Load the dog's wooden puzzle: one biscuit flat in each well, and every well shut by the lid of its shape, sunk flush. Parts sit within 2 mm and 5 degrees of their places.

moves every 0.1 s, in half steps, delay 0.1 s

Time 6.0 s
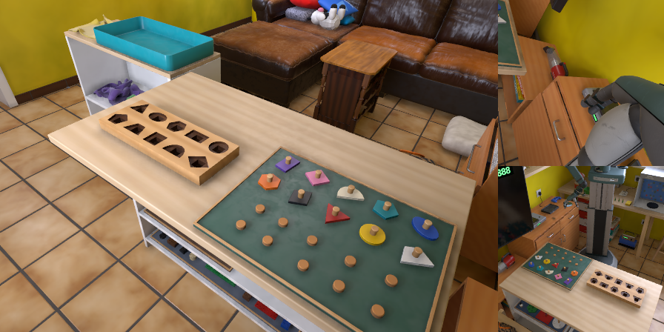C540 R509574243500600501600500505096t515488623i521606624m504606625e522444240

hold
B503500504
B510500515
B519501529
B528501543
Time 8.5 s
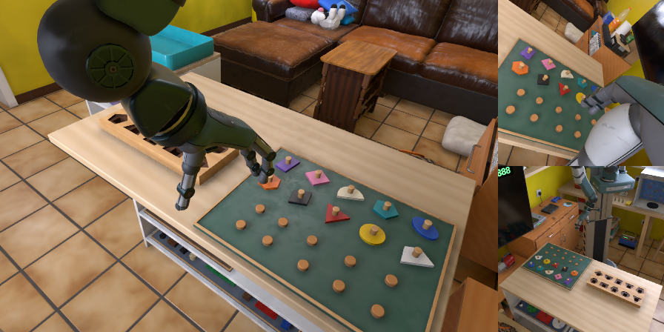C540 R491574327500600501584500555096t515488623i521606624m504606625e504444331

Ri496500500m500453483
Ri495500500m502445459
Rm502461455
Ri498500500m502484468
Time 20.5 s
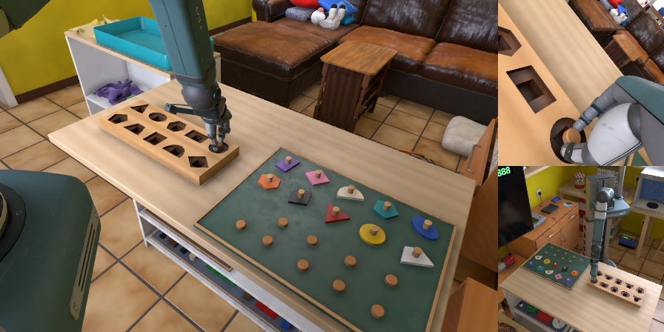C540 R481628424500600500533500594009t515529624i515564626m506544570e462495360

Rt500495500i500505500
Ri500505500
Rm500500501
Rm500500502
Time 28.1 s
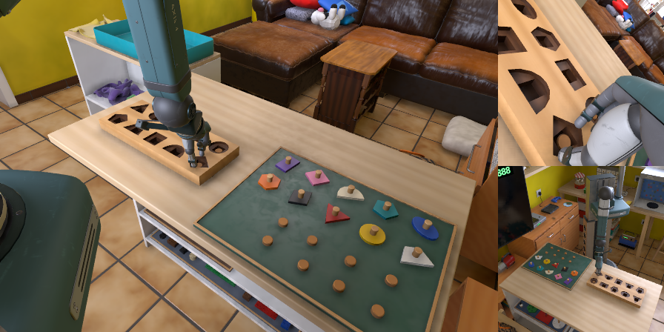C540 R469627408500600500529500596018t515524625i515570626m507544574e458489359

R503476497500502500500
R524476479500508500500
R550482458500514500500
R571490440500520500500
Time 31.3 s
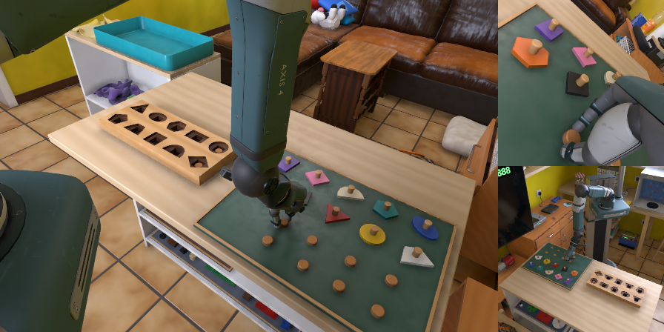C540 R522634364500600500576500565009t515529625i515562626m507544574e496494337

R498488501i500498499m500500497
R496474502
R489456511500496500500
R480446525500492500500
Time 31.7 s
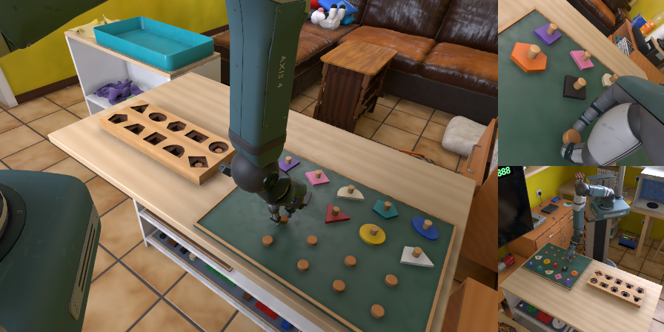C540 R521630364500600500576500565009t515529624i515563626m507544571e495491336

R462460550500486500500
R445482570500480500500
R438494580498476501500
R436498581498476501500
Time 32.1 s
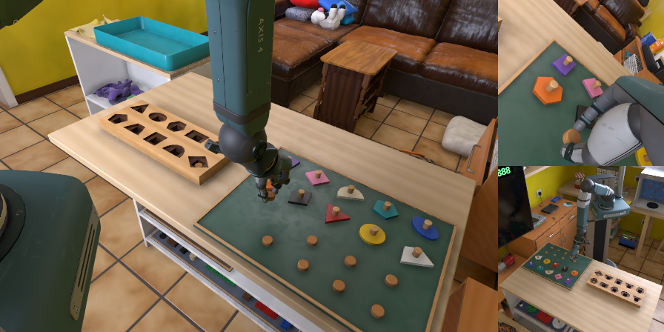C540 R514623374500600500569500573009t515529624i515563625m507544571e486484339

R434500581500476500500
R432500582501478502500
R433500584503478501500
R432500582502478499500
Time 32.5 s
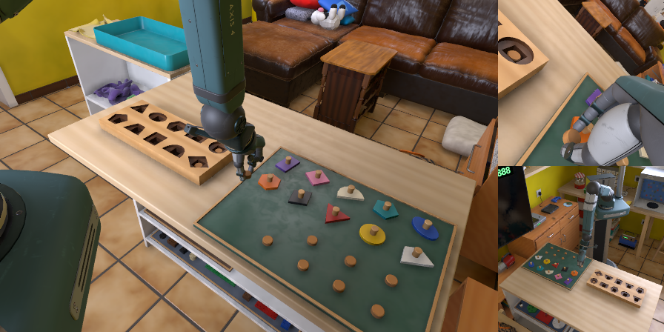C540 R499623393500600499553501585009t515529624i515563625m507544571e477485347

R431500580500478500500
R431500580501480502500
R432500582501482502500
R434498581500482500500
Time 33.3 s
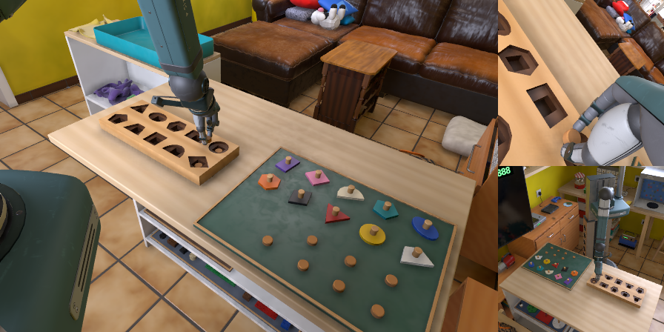C540 R473623425500600499528500596009t515529624i515563625m507544571e458491360

R459504547500490500500
R473506529502494499500
R488506514
R495506504
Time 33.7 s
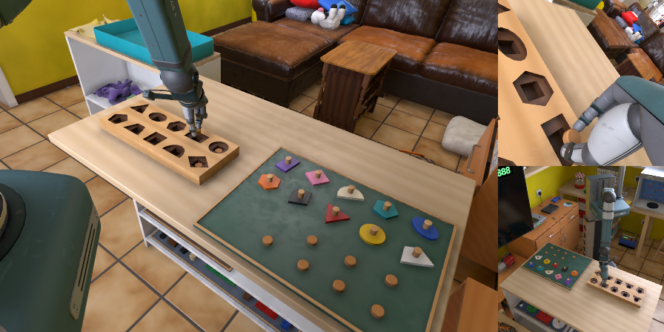C540 R464624436500600500521500598009t515529624i515563625m507544571e453496363

hold
hold
hold
R500506500
R500512500
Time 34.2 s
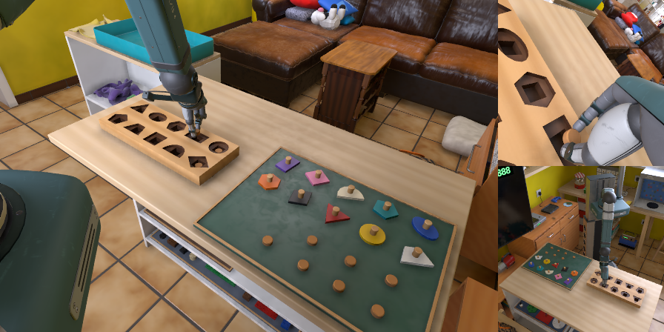C540 R464625436500600500521500598009t515529624i515563625m507544571e452497364

R500512500
R500508500i500499500
Rt500501500
Rt500499500i500501500
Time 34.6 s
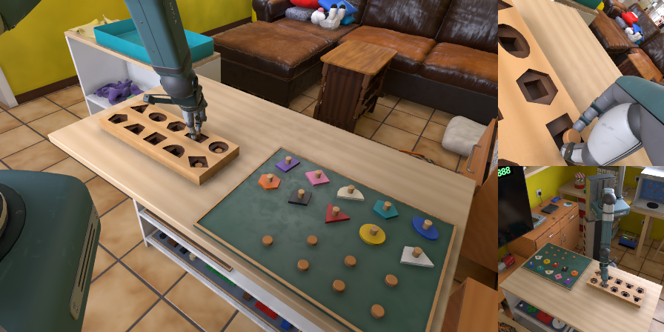C540 R464627437500600500521500598009t515529624i515563626m507544571e453498364

Rt500496500i500503500
Rt500494500i500505500
Ri500506500m500500502
Rt500498500
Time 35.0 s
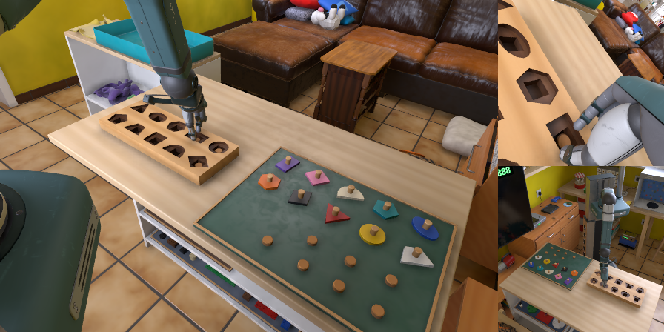C540 R464627437500600500521500598014t515526624i515566626m507544571e453498364

hold
Rm500500502
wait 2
R500488500
R503476497
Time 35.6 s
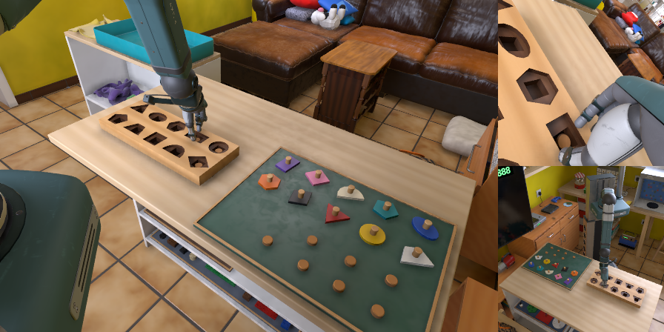C540 R464627437500600500521500598018t515524624i515570626m507544574e453498364

R517476473500504500500
R531482448500508500500
R543492426500512500500
R548498413498514501500
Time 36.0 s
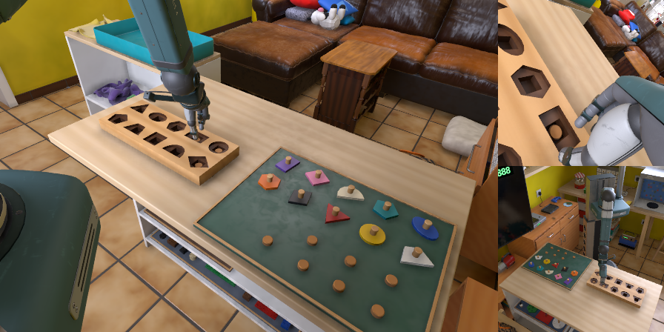C540 R467623431500600500524500597018t515524624i515570626m507544574e454493362

R553500409498516501500
R555500408500516500500
R555500408500518500500
R555500408498518501500
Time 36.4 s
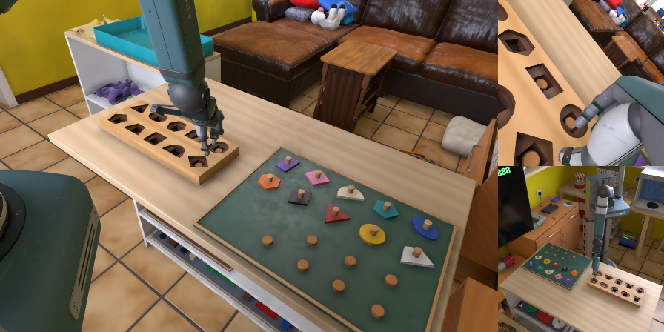C540 R478622412500600500535500594018t515524624i515570626m507544574e462487356

R555500408498518501500
R556500410500520500500
R555502408500522500500
R555502408498522501500
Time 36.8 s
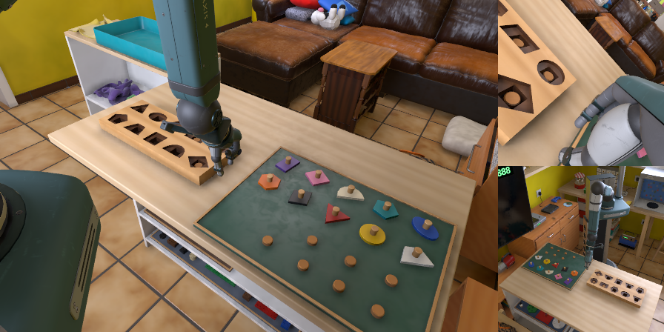C540 R489622392500600500548500588018t515524624i515570626m507544574e471483350

R555500408497522499500
R557500407499524498500
R557500407500526500500
R556502405500528500500
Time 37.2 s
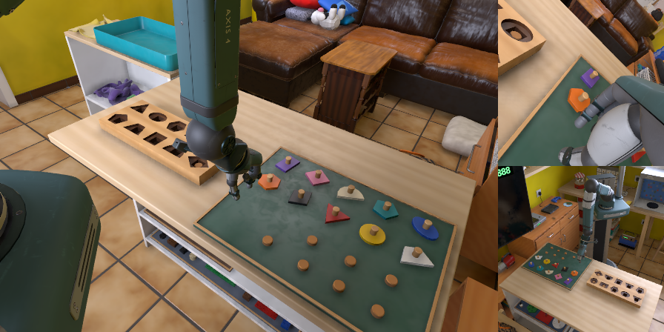C540 R500622373500600500562500578018t515524624i515570626m507544574e481482343

R550508412500526500500
R544518423497522499500
R532522448497514499500
R518522471499508498500
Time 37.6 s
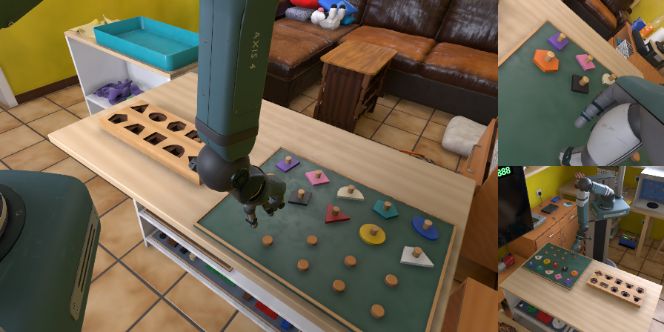C540 R509624357499600501575500566018t515524624i515570626m507544574e491484334

R510516487500504500500
R505510496
hold
hold
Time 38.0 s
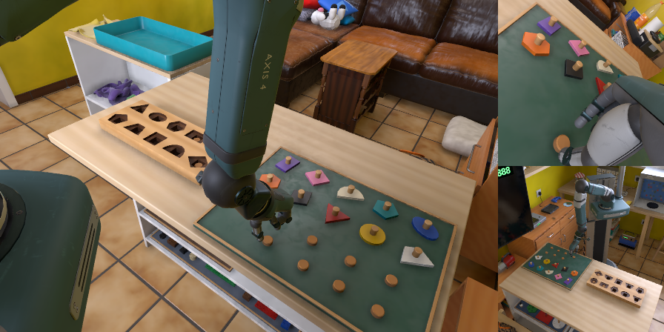C540 R513628351500600500579500562018t515524624i515570626m507544574e495487333

hold
R499512498
R499524498
R500526500
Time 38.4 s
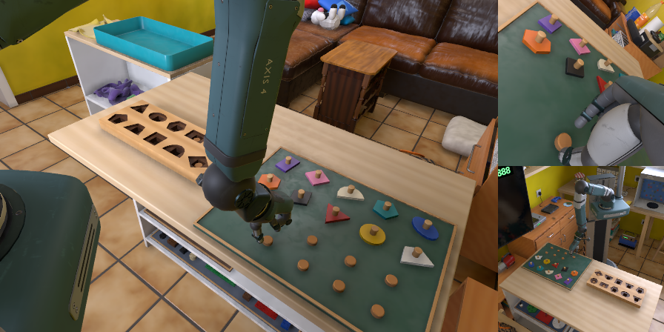C540 R513630351500600500579500562018t515524624i515570626m507544574e495488333

R500522500t500505500i500494500
R499514498
R500508500t500505500i500493500
Rt500505500i500493500
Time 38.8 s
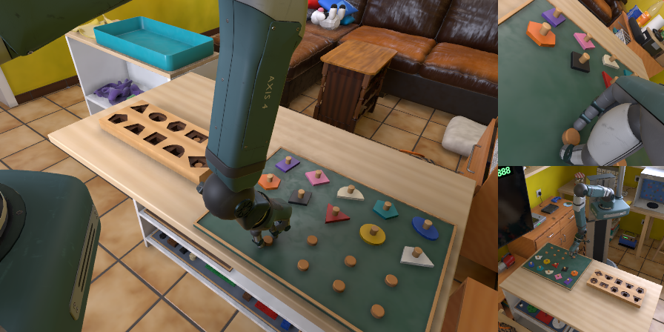C540 R513634351500600500579500562012t515528624i515565626m507544574e497493334

Rt500504500i500493500
Rt500501500i500496499
Rt501502499i501496498m500500498
R499500498t500502499
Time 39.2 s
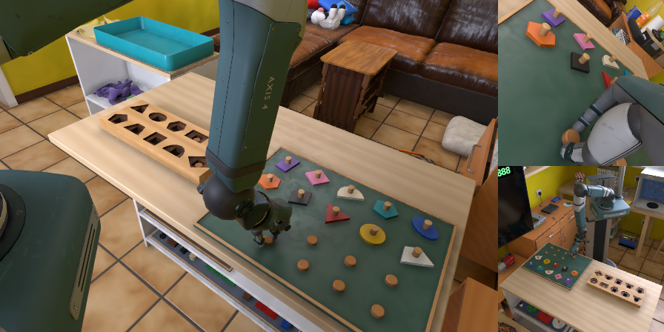C540 R513634351500600500579500562009t515529625i515562627m507544574e497493334

R499488498m500500497
R496474502i500498499
R486454514500494500500
R474444530500488500500
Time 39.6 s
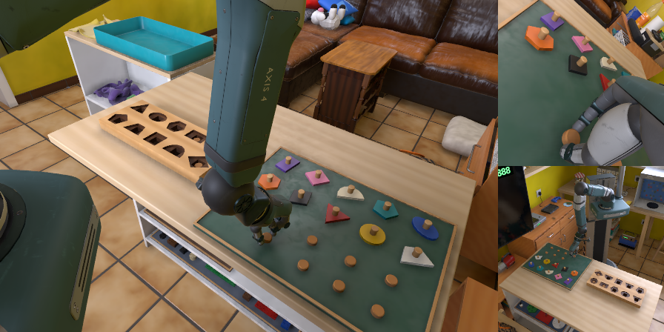C540 R512630351500600500578500562010t515528625i515562625m507544571e496491334

R453460554500480500500
R434482575500472500500
R425496585500468500500
R424500588500470500500
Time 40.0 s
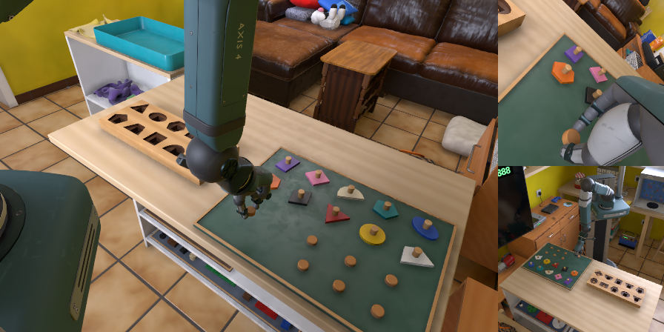C540 R501623364500600500567500575010t515528624i515562625m507544571e486482338

R423500586501470502500
R422500589501472502500
R422500589501472502500
R419500587502472499500
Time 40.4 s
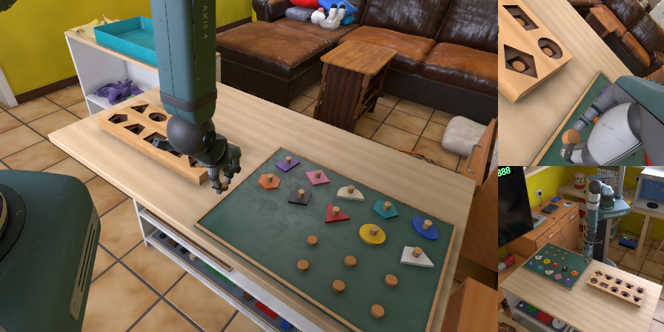C540 R486623382500600499549501587010t515528624i515562625m507544571e473482348

R421500587502474499500
R419500587501476502500
R421500587501478502500
R421500587500478500500
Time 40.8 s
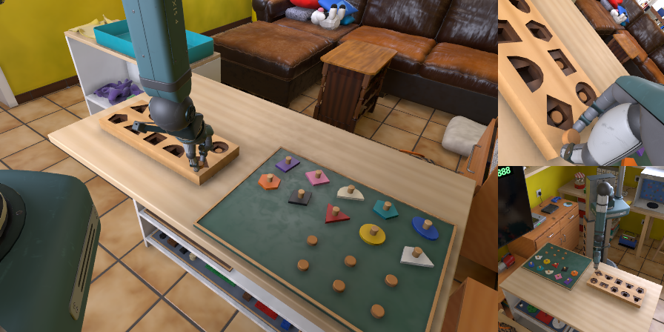C540 R470623400500600499531500595010t515528624i515562625m507544571e460484355

R425500581500480500500
R433502573502482499500
R449506554503488501500
R466506533501494502500
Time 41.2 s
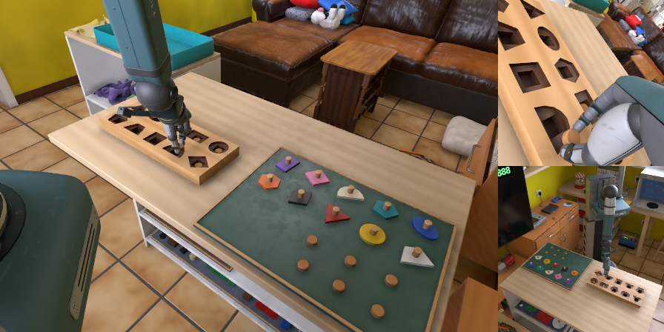C540 R457623415500600499518500598010t515528624i515562625m507544571e450487360

R483506516
R493506505
R498504501
hold
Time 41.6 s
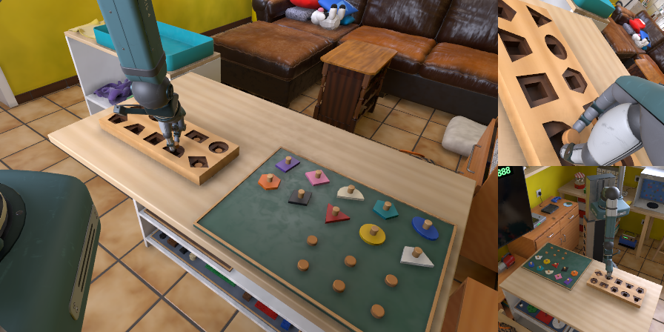C540 R452625420500600500515501599010t515528624i515562625m507544571e447489361

hold
R500506500
R501512502502498499500
R501512502
R500508500500500500500i500498500
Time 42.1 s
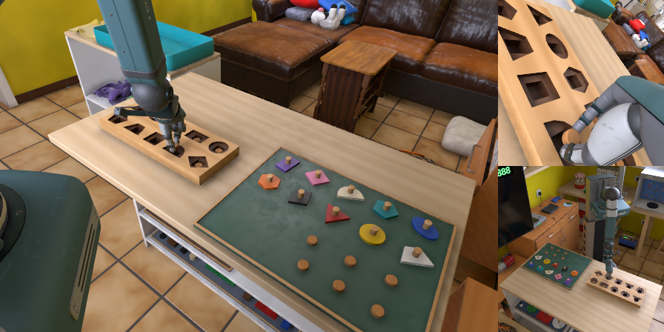C540 R452626420500600500515500599010t515528624i515562625m507544571e447491362

Rt500501500i500499500
Rt500499500i500501500
Rt500496500i500503500
Rt500495500i500505500
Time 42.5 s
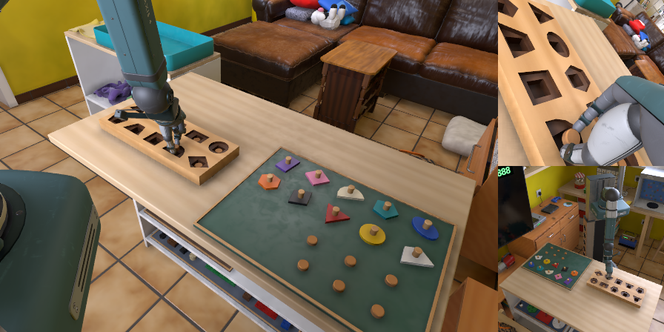C540 R452627420500600500515500599011t515528625i515562625m507544571e447492362

Ri500506500m500500502
Rt500498500i500505500
hold
Rm499500502
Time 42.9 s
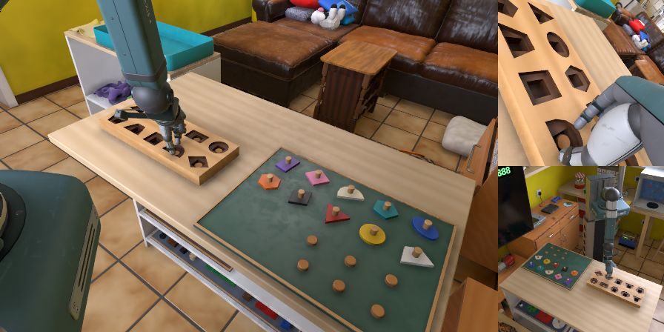C540 R452627420500600500515500599018t515523625i515568625m507544572e447492362

Rt500501500
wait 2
R502488499
R505476496
R524476479500506500500
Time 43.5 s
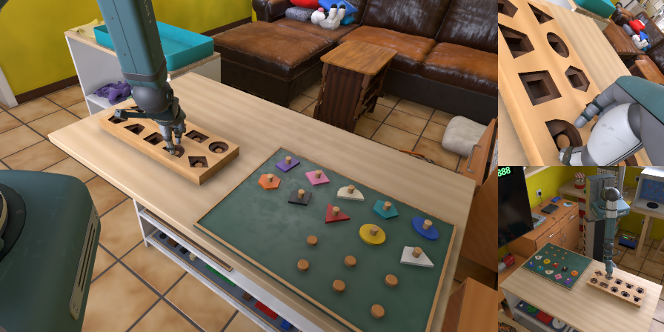C540 R452626420500600500515500599018t515524625i516570625m506544574e447491362

R547482463500512500500
R566492449498516501500
R577498440498520501500
R581500434500522500500
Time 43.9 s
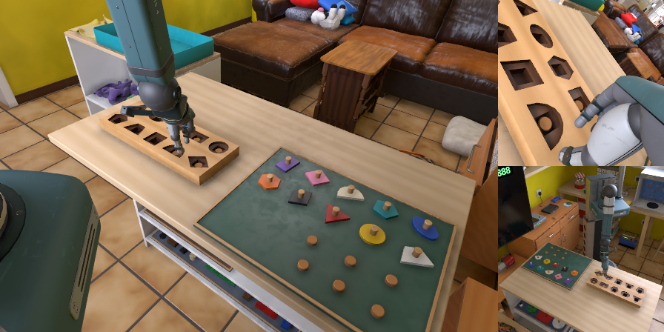C540 R459622415500600500521500598018t515524625i516570625m506544574e452486358

R583500433500522500500
R585500434499522498500
R585500434499522498500
R585500434500524500500
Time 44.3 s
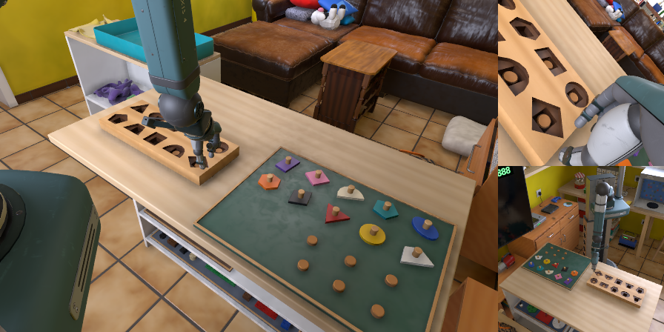C540 R478622399500600500538500592018t515524625i516570625m506544574e464484354

R585500433500524500500
R585502433498524501500
R585500433500526500500
R585500433499526498500
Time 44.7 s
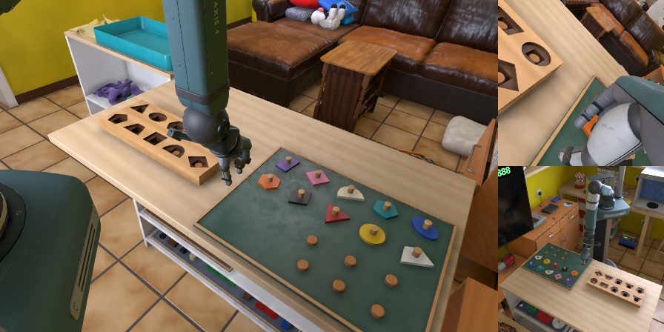C540 R495622385500600500554500584018t515524625i516570625m506544574e475483347

R585500433499524498500
R584500431499526498500
R586500430500526500500
R586500430498526501500
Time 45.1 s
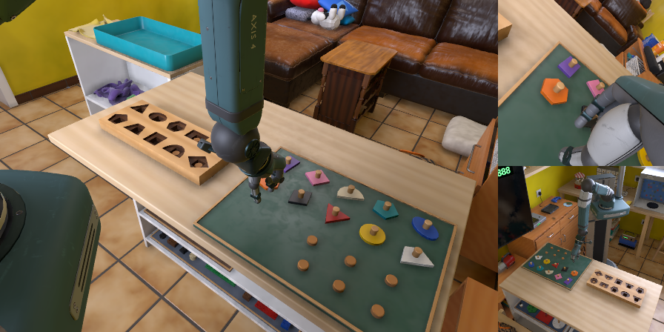C540 R511622373500600500568500574018t515524625i516570625m506544574e486483338

R583502433498524501500
R578508437499522498500
R566516445499518498500
R546522459499512498500
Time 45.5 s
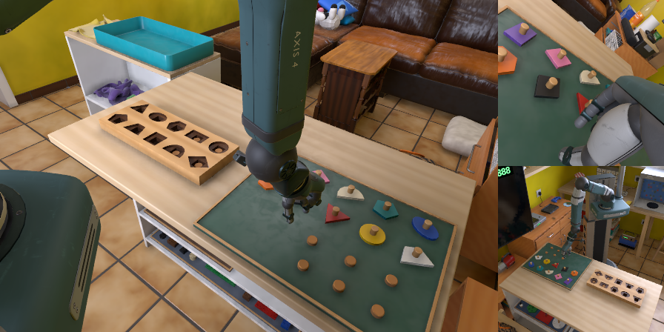C540 R528623359499600500580501560018t515524625i516570625m506544574e496484329

R525522477499508498500
R511516489
R505508496
R501504497500500500500
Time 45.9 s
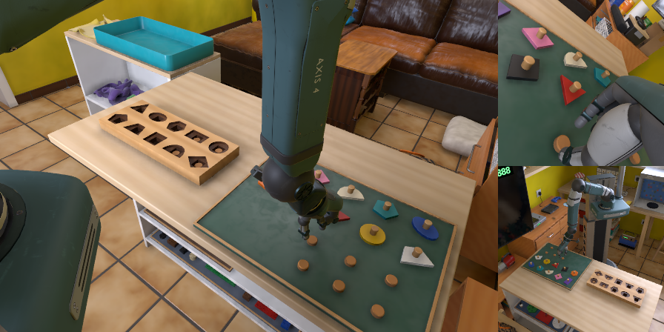C540 R536627352500600500585500553018t515524625i516570625m506544574e500488326

hold
hold
R500512500
R499524498
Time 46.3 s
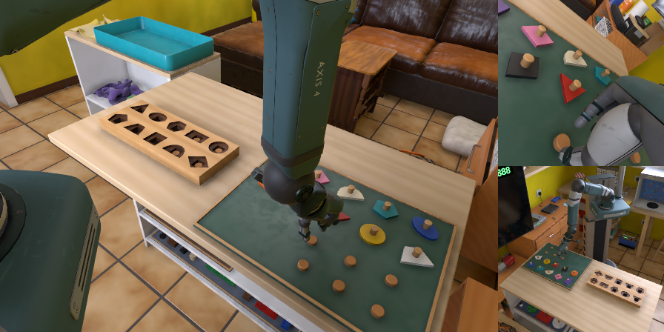C540 R536628352500600500585500553018t515524625i516570625m506544574e501489326

R500526500
R500520500t500506500i499495500
R500514500
Rt500506500i500495500
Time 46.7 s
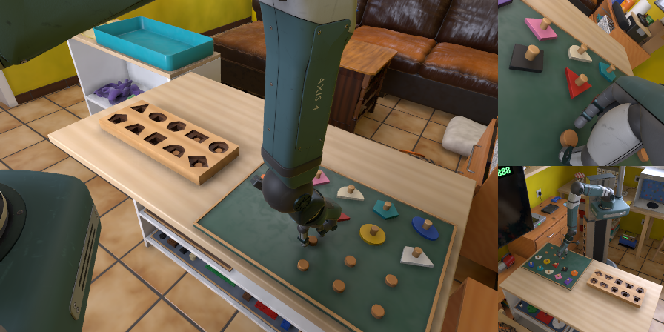C540 R536633352500600500585500553016t515525625i515569626m506544574e503493327

R500502500t500505500i500494500
Rt500504500i501494500
Rt500502499i500497499
Rt500503499m500500498
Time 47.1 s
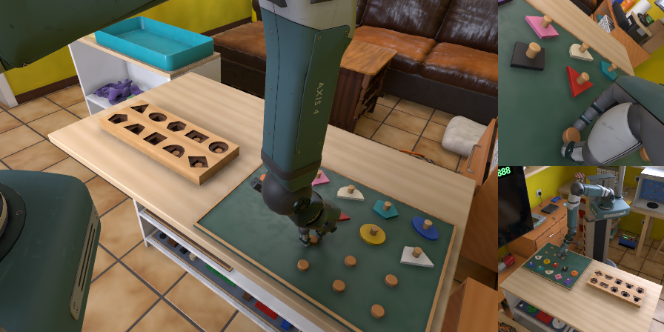C540 R536634352500600500585500553009t515530625i515564626m506544574e503494327

R500500500m500500497
R500488500
R497474503m500499498
R488456512500496500500
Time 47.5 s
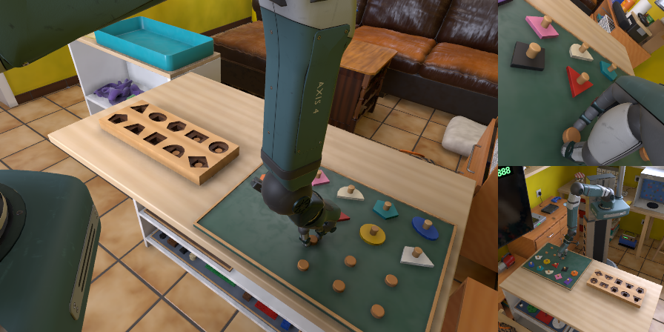C540 R536633352500600500585500553009t515530625i515564625m506544572e503493327

R476446525500492500500
R455460549500484500500
R438480569500478500500
R430494577500476500500
